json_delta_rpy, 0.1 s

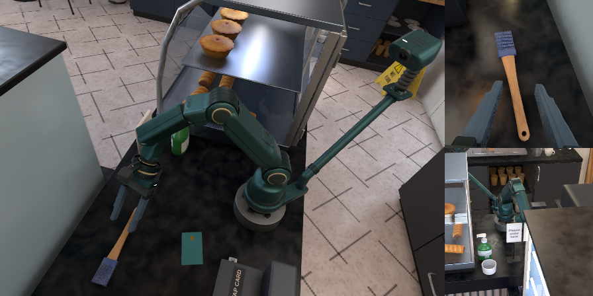R 111 358 967, -28 54 -79, 88 47 1, 46. Camera -254 378 1620, 53 -42 -74, -51 -85 12

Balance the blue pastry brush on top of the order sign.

{"arm": {"position": {"x": -0.3, "y": 0.7, "z": -0.5}}}
